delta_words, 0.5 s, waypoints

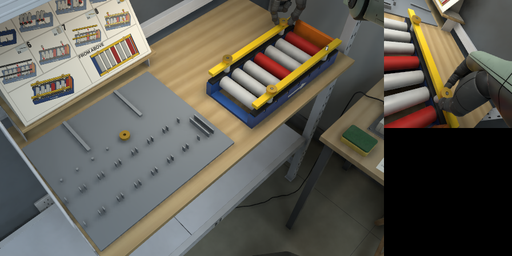R 291 743 1003, 0 100 0, -100 0 10, 10, tips 19 36 149, 21 77 150, 8 52 88, -13 49 78. Base. Camera 855, -1 80 61, 100 1 0

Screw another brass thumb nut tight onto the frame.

R up 1 cw 8 close 10t503529489i505470487m500500492r500501493 B500500500
